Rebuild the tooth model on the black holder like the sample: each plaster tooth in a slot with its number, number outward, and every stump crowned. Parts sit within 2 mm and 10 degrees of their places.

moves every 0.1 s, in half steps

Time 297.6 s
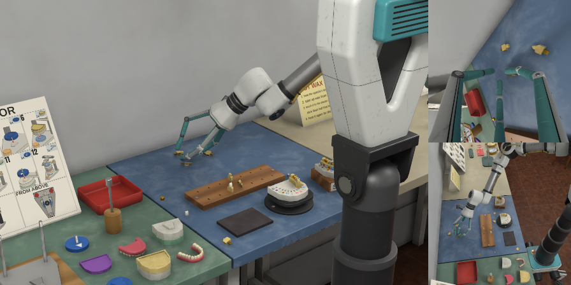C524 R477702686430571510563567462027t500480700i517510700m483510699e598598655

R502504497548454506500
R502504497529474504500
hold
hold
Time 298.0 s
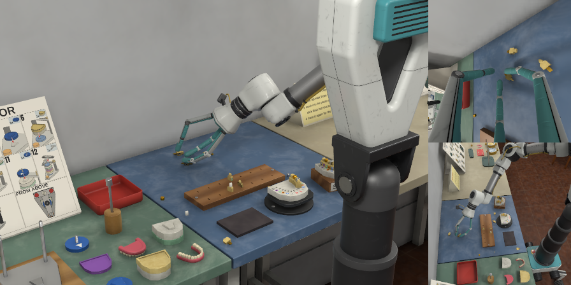C524 R477703686427567510567574491027t500480700i517510700m483510699e602604653

hold
hold
hold
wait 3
R497498498
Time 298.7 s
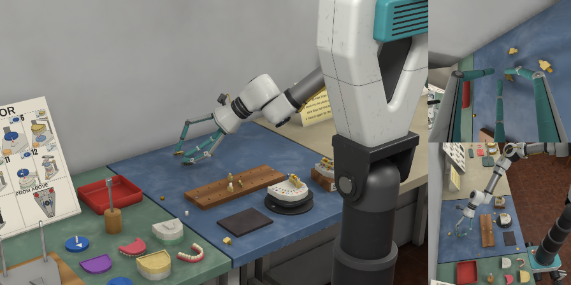C524 R477703687427567510566574491027t500480700i517510700m483510699e602604653

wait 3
R500496497
hold
hold
R506508499500492500500
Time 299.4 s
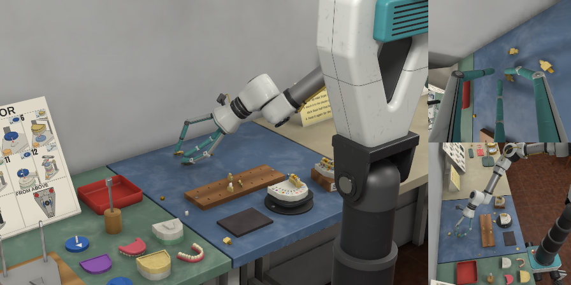C524 R476703687427567510566574491027t500480700i517510700m483510699e602604653

R512518501500486500500
R513526502500484500500
R512524504500486500500
R510520500500490500500
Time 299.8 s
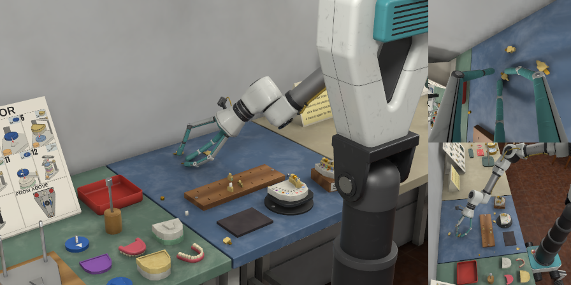C524 R478707687426567505567574496027t500480700i517510700m483510699e600605652

R504512498
Rm500501500
hold
Ri501504501m500504501
Rt500503500i498502501m502502501
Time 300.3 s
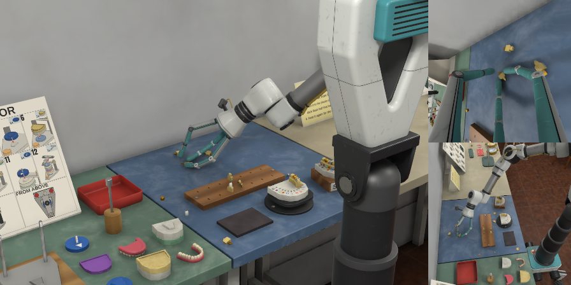C524 R479708687426567503567574498025t500480699i517507699m483507699e599605652

Rt500505500i496500501m504501501
Rt500505500m504500501
Rt500505500i495500500m505500500
Rt500505500i495500500m505500500
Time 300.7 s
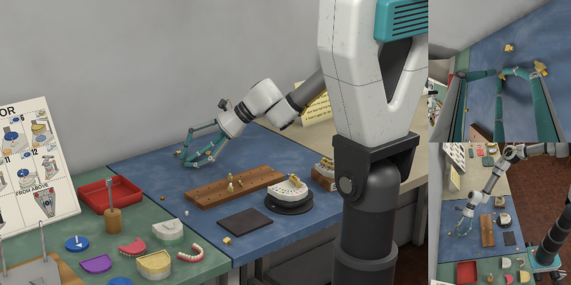C524 R479708687426567503567574498015t500486699i513505699m487505699e599606652

Rt500505500i495500500m505500500
Rt500505500i495500500m500502500
Rt500505500i495499500m500503500
Rt500505500i494499500
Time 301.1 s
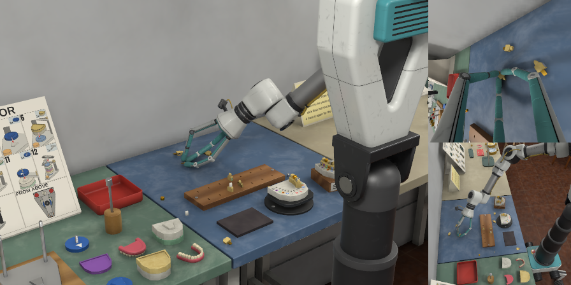C524 R479708687426567503567574498007t500493699i510503700m488504699e599606652

Rt500505500i494499500
Rt500503500i493499500
Rt500503499i494499498m505500499
Rt500506497i489496495m511497497
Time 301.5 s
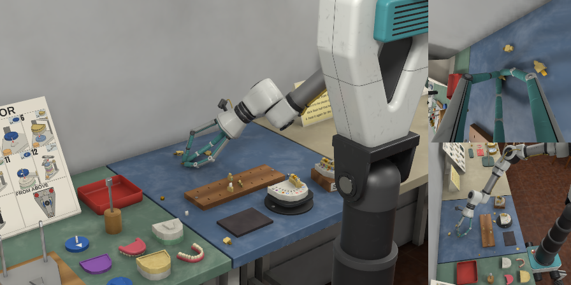C524 R479708687426567503567574498004t500496700i508502701m487505699e599606652

Rt500508496i486495494m513495496
hold
Rm511497496
hold
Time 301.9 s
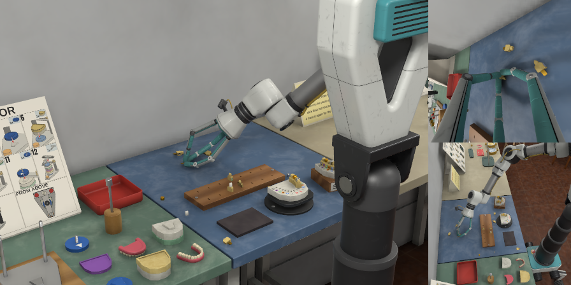C524 R479708687426567503567574498002t500498698i509502700m489503699e599606652

hold
R501498496
R501494496
R500488497i486495494
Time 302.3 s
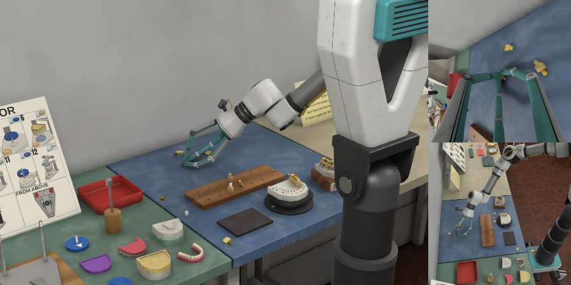C524 R479708687426567503567574498002t500498698i509502700m489503699e599605652

R500482497
R500480497i486495494
R500482497
hold
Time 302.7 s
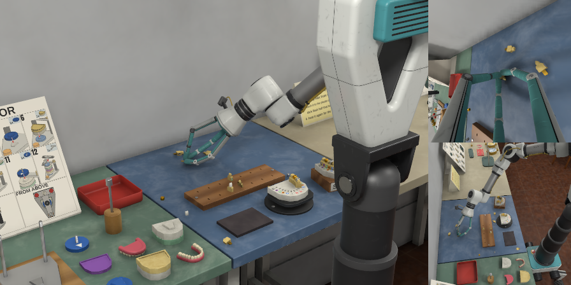C524 R479706687426567503567574497002t500499698i509503700m489503699e600604653

R500492497
hold
hold
hold
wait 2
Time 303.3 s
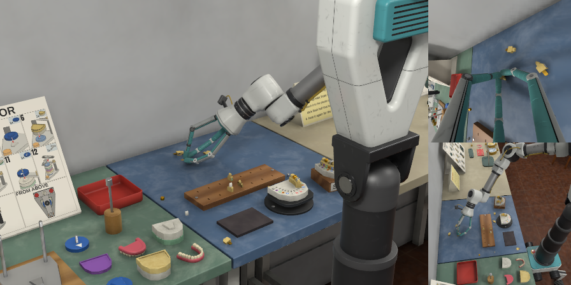C524 R479705687426567503567574497002t500499698i509503700m489503699e600603653

R505490494491512498500
R512484491480526497500
R518480486464548498500
R525480484451564496500
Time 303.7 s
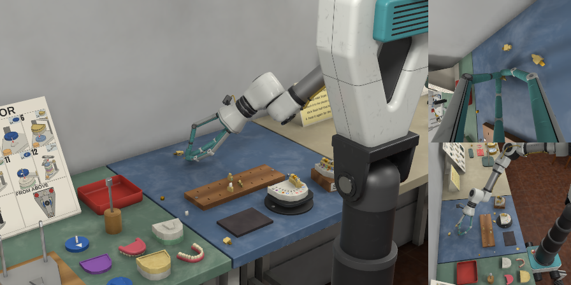C524 R481703686427568506565572477002t500499698i509503700m489503699e602601654

R528482479442576497500
R532484477441582496500e552512497
R535490473440586497500e557532487
R536490472441588499500
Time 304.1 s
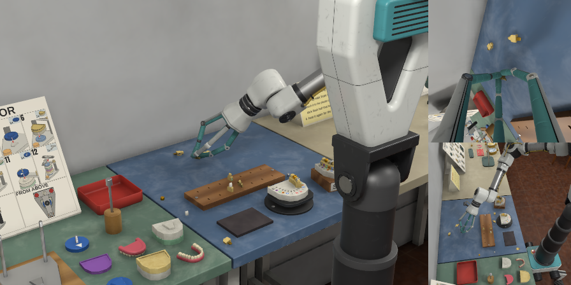C524 R486702683433573515543555428002t500499698i509503700m489503699e611602654

R536490475443590500500
R534490475446590502500
R534490475450590503500
R536492475452592504500
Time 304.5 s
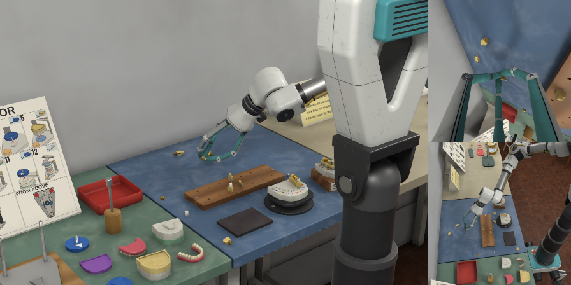C524 R492701680442578524498528404002t500499698i509503700m489503699e618610649

R536492475454594505500
R536492475455596507500
R536492475458598509500
R536492475462598511500
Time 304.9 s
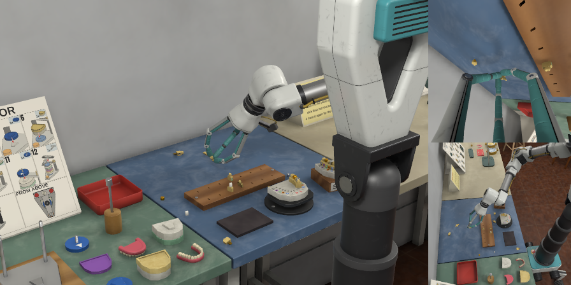C524 R498700677452582531452505412001t500499698i509503700m489503699e621619644

R536494475466600512500e501548466
R535492473470600513500e493546465
R535494473472602514500
R536494475476602515500
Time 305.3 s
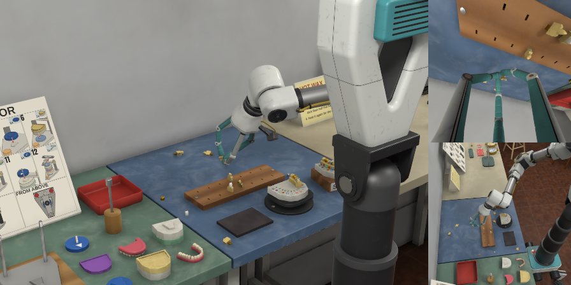C524 R506700673467586539410484459001t500499698i509503700m489503699e620627638

R538494473480602517500
R538494473485604516500
R536496475488604519500
R535496473494604521500
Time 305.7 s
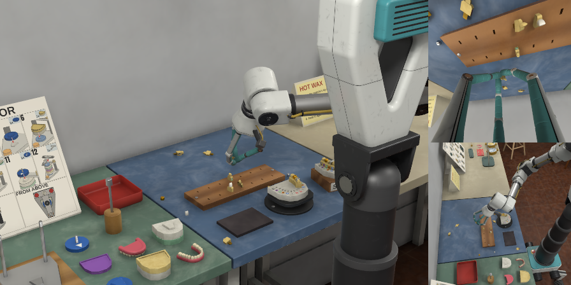C524 R513699670483588545405473517001t500499698i509503700m489503699e617636629

R535496473499604522500e464554438
R536496472504604521500e461550436
R536496475510604523500e457548433
R536498475515602524500e458546429
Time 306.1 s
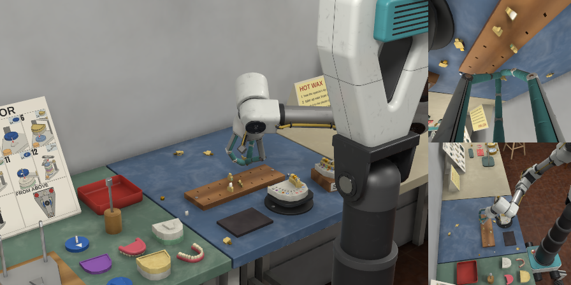C524 R521699666501586552435461565001t500500698i508503700m489503699e610645619

R535500473520600527500e458544426
R535500473524600528500e458540426
R535502473530598530500e458536426
R535504473536596529500e457530428
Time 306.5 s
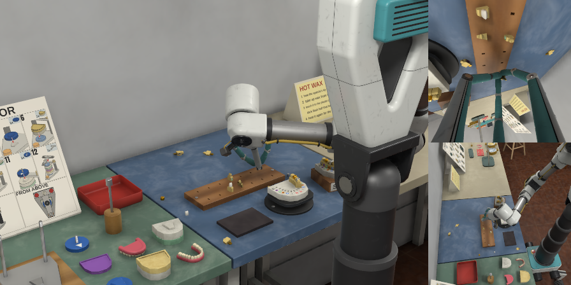C524 R528699663519580557486445582001t500500698i508503700m489503699e603652607

R534506475542592531500e460526430
R530508477544586531500e460522430
R524512481541572525500e461520426
R518516483533554520500e465518424
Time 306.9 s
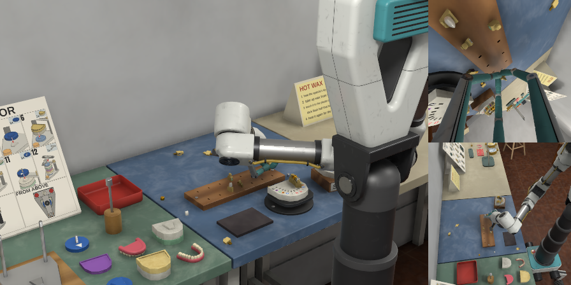C524 R534700660535570562532429563001t500500698i508503700m489502698e596656595

R511512488523532512500e475512444
hold
hold
hold
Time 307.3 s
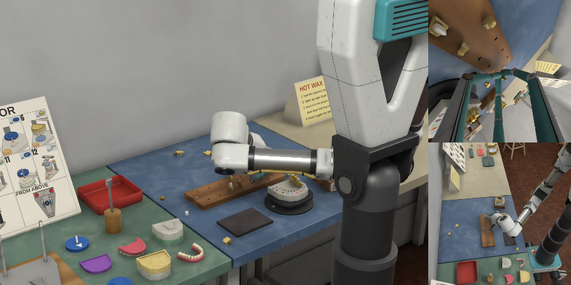C524 R535701659539567563540426554001t500500698i508503700m489502698e593658588

R498498499500500500500
hold
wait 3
R501498498
hold
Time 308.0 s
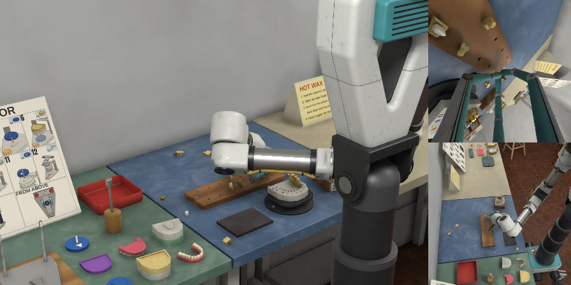C524 R535701659539567563540426554001t500500698i508503700m489502698e593658588

hold
R500500497
R500502497500500497500e492502487
R500506497e490504480
R500510497e490504477
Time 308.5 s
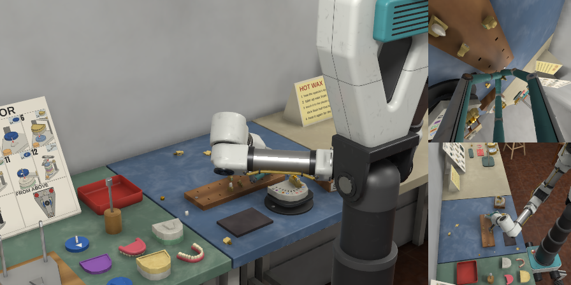C524 R535702659540567563540426554001t500500698i508503700m489502698e592658586

R500508497
R500508497
hold
R500504497
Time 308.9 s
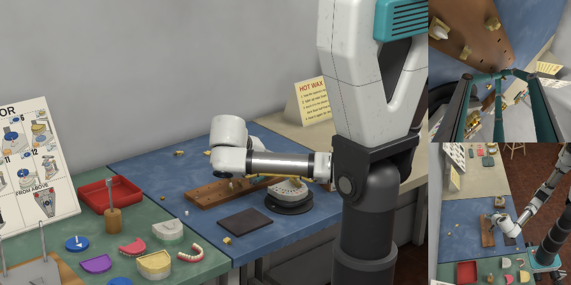C524 R535704659540567563539426554001t500500697i508504700m489503699e591658584

hold
hold
hold
Rm511498497
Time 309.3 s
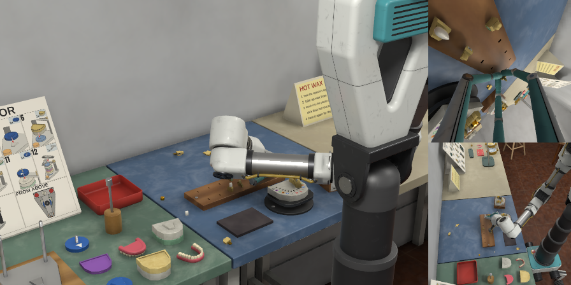C524 R535704659540567563539426554002t500501697i508505700m489502698e591658584

hold
hold
R500496497
R498494499
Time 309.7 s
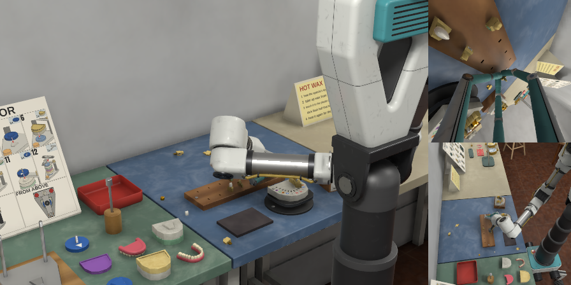C524 R535704659540567563539426554001t500501697i508505700m489502698e591658584

R500494500
hold
R501496498
R501500498
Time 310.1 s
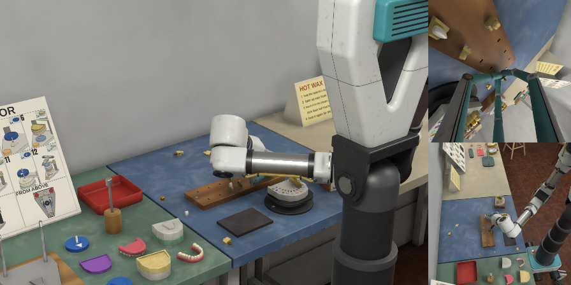C524 R535704659540567563539426554001t500501697i508505700m489501698e591658584

hold
R500502497
hold
hold
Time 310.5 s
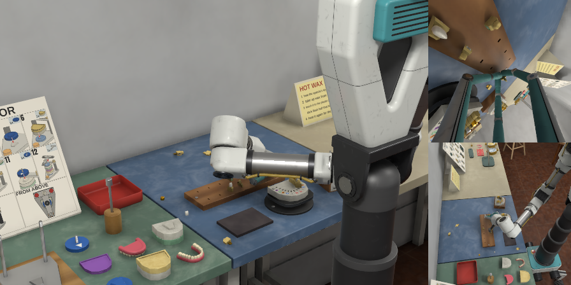C524 R535704659540567563539426554001t500501697i508505700m489501698e591658584

hold
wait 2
R501498498
R500494497
hold
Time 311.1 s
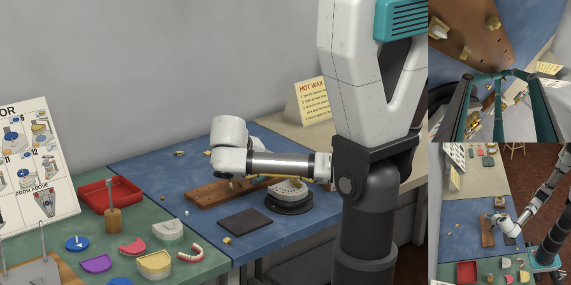C524 R535704659540567563539426554001t500501697i508505700m489501698e591658584

R496494495
R496498495
hold
R500502497
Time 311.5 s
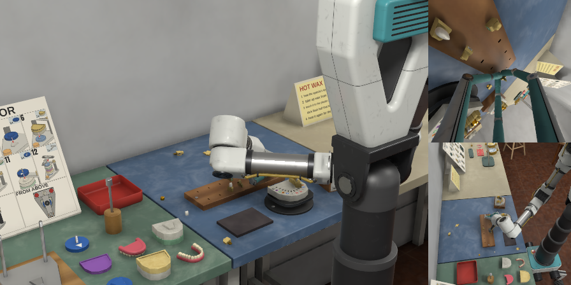C524 R535704659540567563539426554001t500501697i508505700m489501698e591658584

R500502497
hold
hold
hold
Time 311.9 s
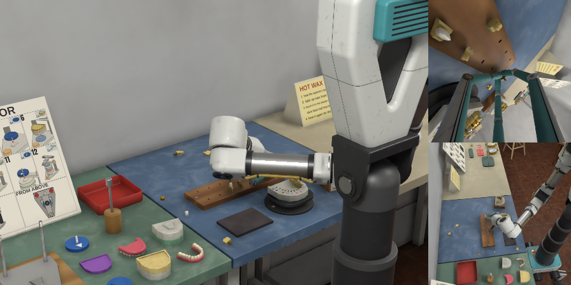C524 R535704659540567563539426554001t500501697i508505700m489501698e591658584

hold
hold
R498496499
R498494499
R501494498
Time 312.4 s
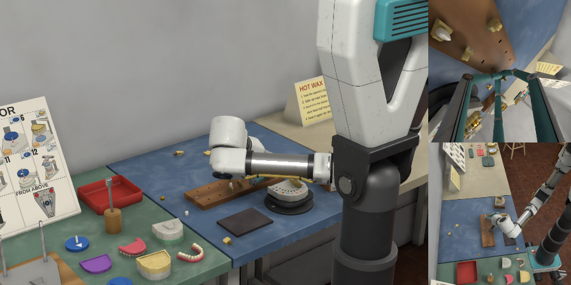C524 R535704659540567563539426554001t500501697i508505700m489501698e591658584

hold
R504498498
R502500497
R501502498
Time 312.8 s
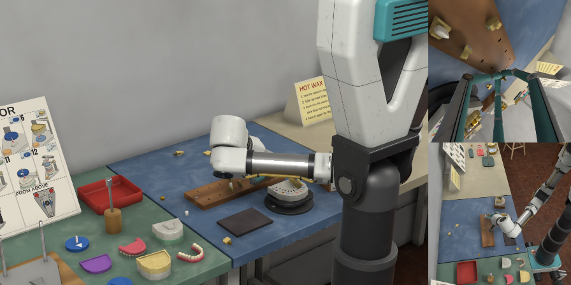C524 R535704659540567563539426554001t500501697i508505700m489501698e591658584

R500502497
hold
hold
hold
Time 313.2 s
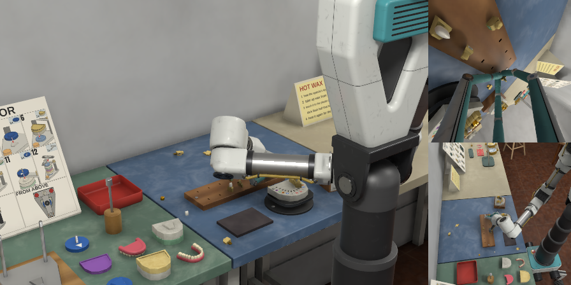C524 R535704659540567563539426554002t500501697i508506700m489501698e591658584

hold
hold
R500496497
R498494499
hold
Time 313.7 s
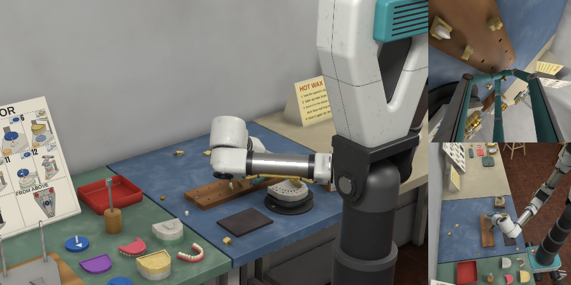C524 R535704659540567563539426554001t500501697i508505700m489501698e591658584

R497494500
R497498500
hold
R500502500
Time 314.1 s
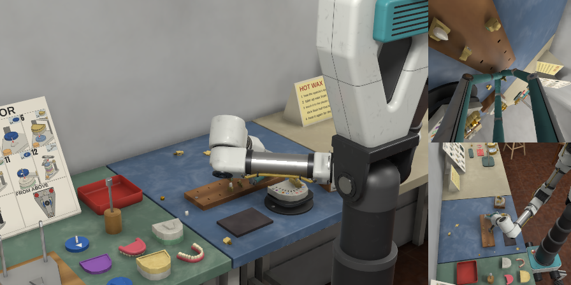C524 R535704659540567563539426554001t500501697i508505700m489501698e591658584

R500502497
hold
hold
hold
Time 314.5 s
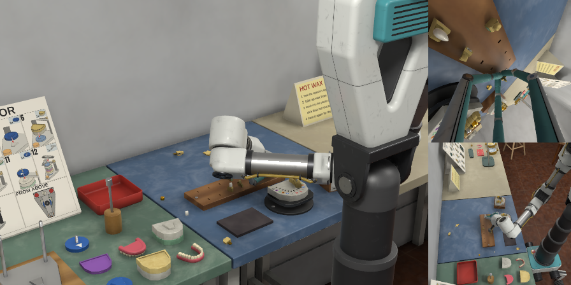C524 R535704659540567563539426554002t500501697i508506700m490501698e591658584

hold
hold
R501496498
R501494498t500501500i489492495m508501498
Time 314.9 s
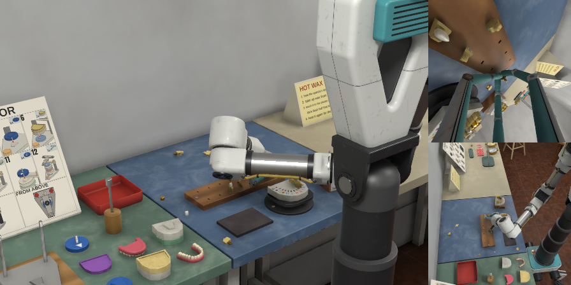C524 R535704659540567563539426554001t500502697i508506700m491500698e591658584

R503494500t500500501i490493496m506502499
R503494500
R504498498t500501500i490494496
R501500498t500501499
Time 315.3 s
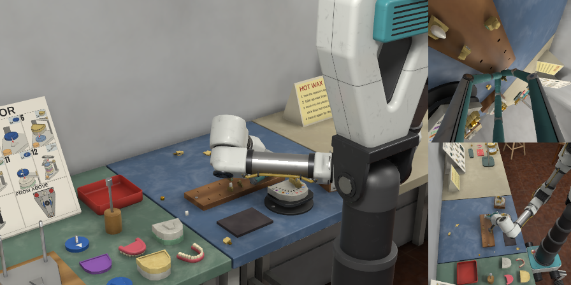C524 R535704659540567563539426554000t500500698i508505700m490500698e591658584

R501502498
R500502497
Rm506501498
hold
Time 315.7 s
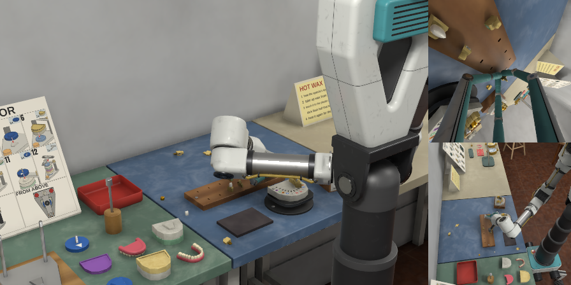C524 R535704659540567563539426554000t500500697i508505700m491501698e591658584

Rt500502499i489493495m507500498
Rt500503499i488492495m508499498
Ri487492495
Rt500503499i486492494m508498498
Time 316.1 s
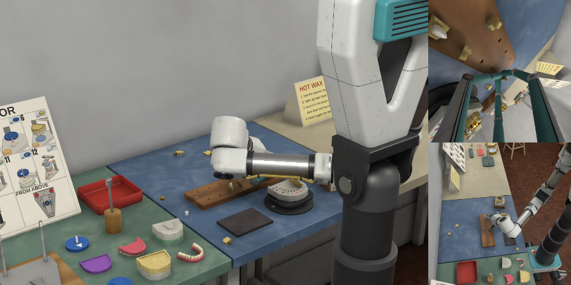C524 R535704659540567563539426554001t500501697i508506700m491501698e591658584

hold
hold
R501488498i487491494
R498476499500500503500t500502500i489492495m507502499e498502493
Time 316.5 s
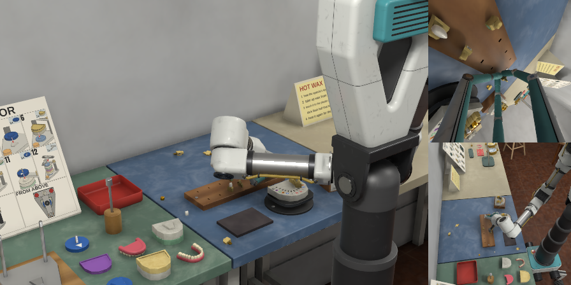C524 R535704659540567563539426554000t500501697i508506700m492499697e591658584

R489466504498504513500t500501500i490493496m505503499e492502481
R476466512494506528500t500502500i490493496m505502499e487502480
R455470527487512550500t500503499i488492495m507501498e482498487
R450478530487514555500t500505498i486491494m509499497e485498494
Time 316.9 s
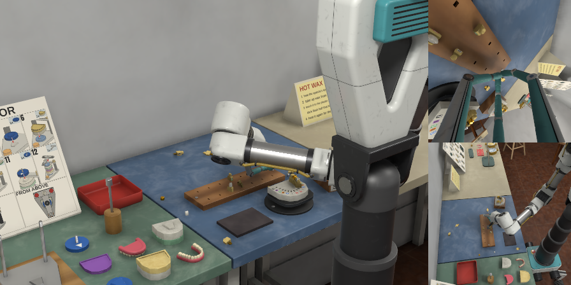C524 R532700661532574559550434555000t500501698i507505700m492500698e590659581

R463486523489512542500m510499497
hold
R494496501500502507500
Rt500499501i492495498m504503500
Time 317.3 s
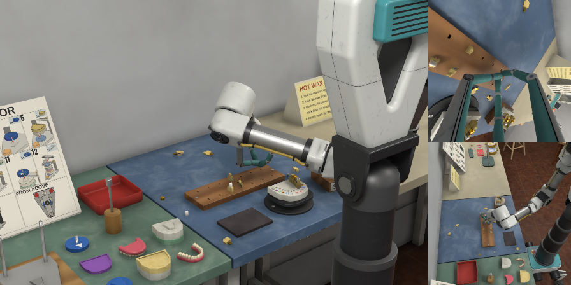C524 R526699664521581554564447555000t500502697i507505700m492500698e588658581

Ri493496498m503503500
R500498497500500500500t500499500
R496496499499502504500i492495497m505502499
R489496502497504510500
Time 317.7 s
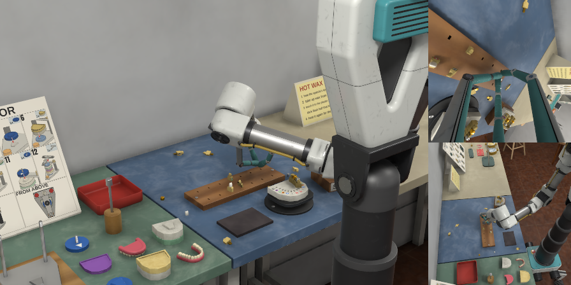C524 R526699664520581554565447555000t500501698i507505701m491500699e588658581

R466494515492510531500i492496497
R442496531481518556500
R421496546472524574500i493496497
R412498554466528582500m504503499e458486513
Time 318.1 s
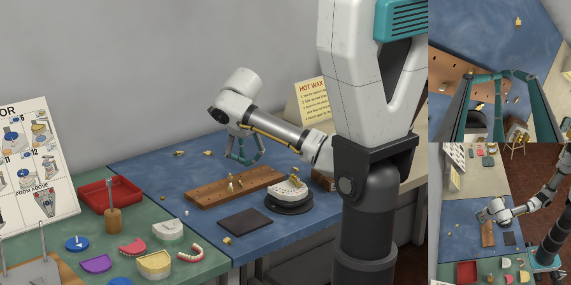C524 R515700669499590544583476551000t500501698i507505701m491500699e584657580

R408500556461530583500i493496497e454482521
R408502556456532582500t500499500e453478530
R408504556452532581500i493497497e450474537
R407508555447532578500e451470546
